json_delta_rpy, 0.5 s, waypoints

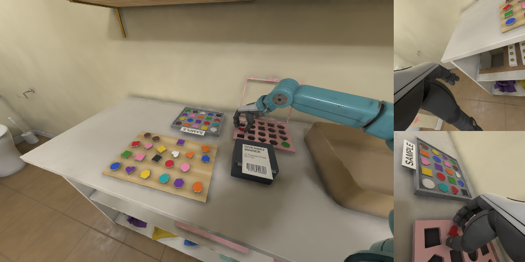R 569 -413 30, 2 0 -100, 100 7 2, 32, tips 15 24 125, 24 70 125, 7 70 125. L 418 363 84, 0 0 -100, -100 0 0, 96, tips 15 12 123, 21 -106 124, 4 -106 125. Base. Head -24 38. Camera 217 -35 380, 72 -32 -62, -41 -91 0

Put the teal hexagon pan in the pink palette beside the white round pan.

{"right": {"position": {"x": 2.7, "y": 29.8, "z": 20.2}, "rotation": {"roll": 0.0, "pitch": -0.1, "yaw": 1.6}, "grip": 0.39, "thumb": {"thumb_x": 1.0, "thumb_y": -2.5, "thumb_z": 0.0}, "index": {"index_x": 0.0, "index_y": 2.5, "index_z": 0.0}, "middle": {"middle_x": -1.0, "middle_y": 3.0, "middle_z": 0.0}}, "base": {"forward": 0.0, "left": 0.1, "turn_left": 0.0}, "head": {"pan": 0.2, "tilt": -0.1}}
